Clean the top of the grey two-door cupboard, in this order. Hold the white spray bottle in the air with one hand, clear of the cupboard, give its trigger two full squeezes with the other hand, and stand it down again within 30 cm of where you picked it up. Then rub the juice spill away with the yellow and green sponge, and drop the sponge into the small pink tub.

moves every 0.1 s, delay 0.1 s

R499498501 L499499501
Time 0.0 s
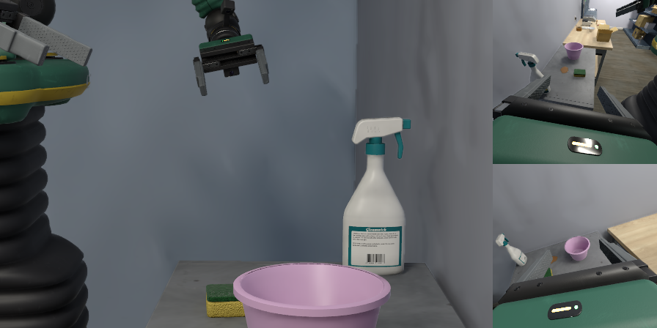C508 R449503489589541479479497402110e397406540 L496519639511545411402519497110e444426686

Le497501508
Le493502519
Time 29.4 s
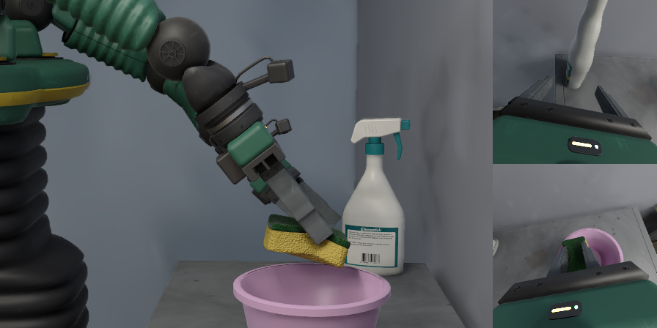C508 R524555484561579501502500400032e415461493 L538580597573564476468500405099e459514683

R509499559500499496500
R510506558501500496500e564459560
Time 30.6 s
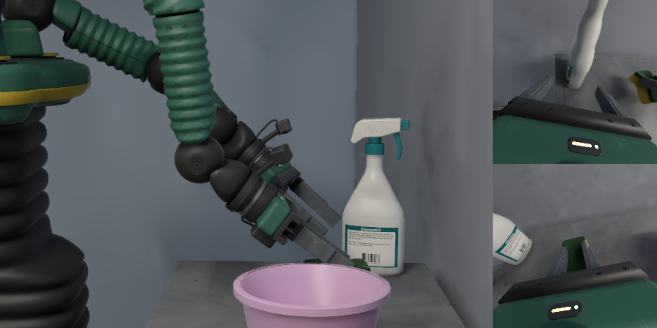C508 R540585545581558503504500400032e467469538 L538580597573564476468500405099e459514683

R502525515500500497500e500538491
R500517506e497525489
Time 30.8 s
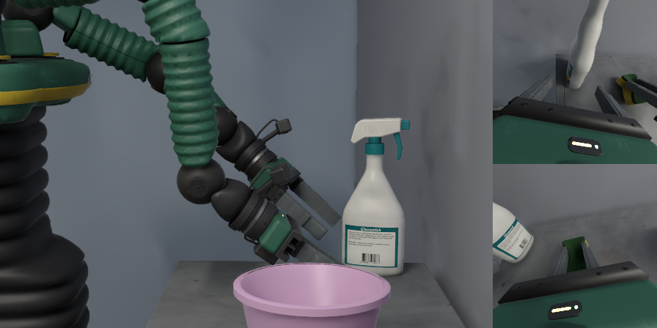C508 R541591549583556503504499400033e467477537 L539580597573564476468500405099e459514683

R498511501
R497508495
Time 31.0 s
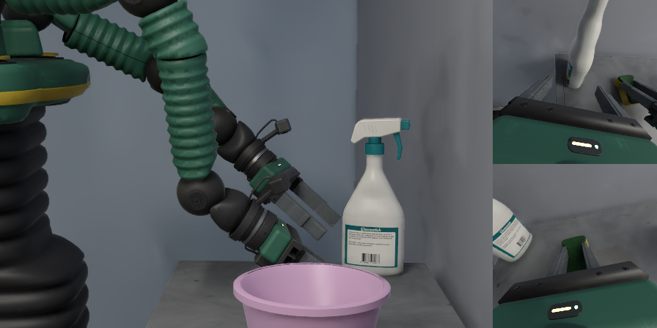C508 R541593549583555503504499400033e466479535 L538580597573564476468500405099e459514683

R497506488
R496505478
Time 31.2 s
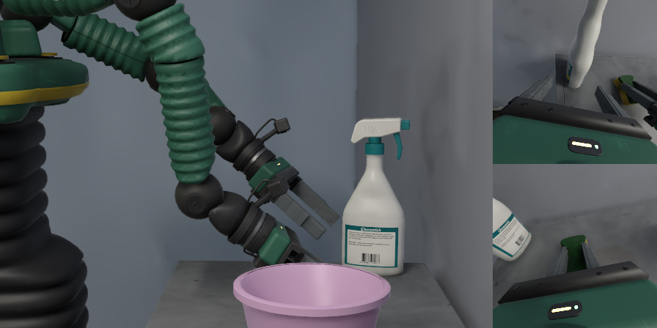C508 R541593547583555503504500400033e466480534 L538580597573564476468500405099e459514683

R494504469
R493504468
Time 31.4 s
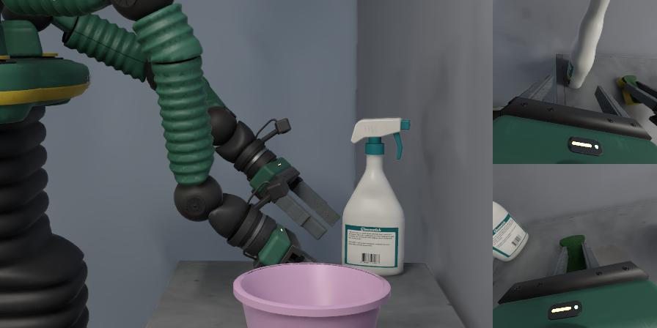C508 R540593542583555504504500400033e464480531 L538580598573564475468500405099e459514683

R494503474
R496499483
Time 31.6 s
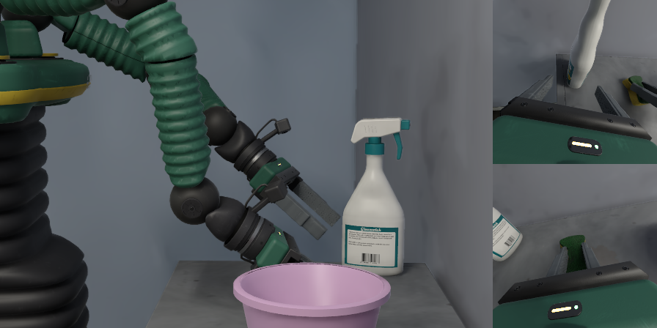C508 R539593538583555504504500400033e463480528 L538580598573564475468500405099e459514683

R497492489
R496480489499500503500
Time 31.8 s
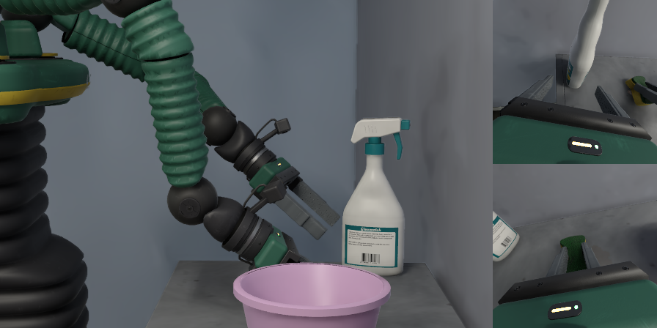C508 R539592536583556503504500400033e462479527 L538580597573564475468500405099e459514683

R495469484500500505500
R493460477500500506500
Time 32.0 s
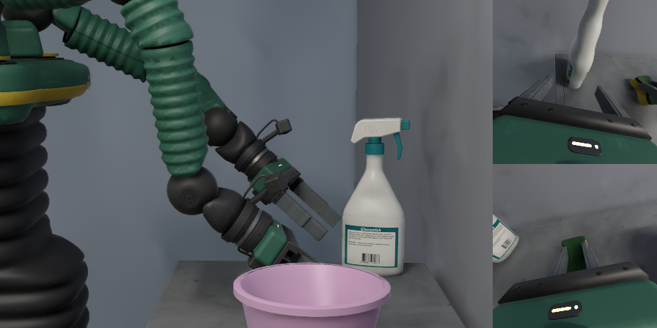C508 R538586532581559503504500400032e461471526 L539580597573564476468500405099e459514683

R490456471500500507500
R489455466499500508500
